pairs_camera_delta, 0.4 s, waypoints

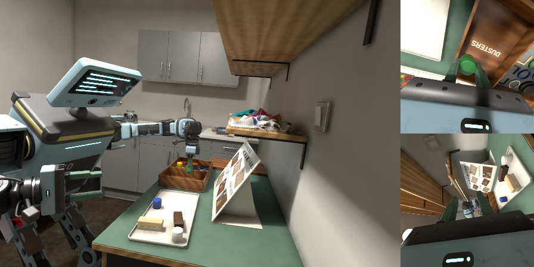R -277 136 585, 86 -1 50, -8 98 15, 44. L -56 178 1123, -10 98 15, 0 -15 99, 35. Base. Camera 1259, 9 -98 -15

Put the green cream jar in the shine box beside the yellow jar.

R: position x=+0 y=+0 z=+0 | L: position x=-9 y=-24 z=+148 rotation rx=+1.0 ry=-5.6 rz=-0.7 grip=-10
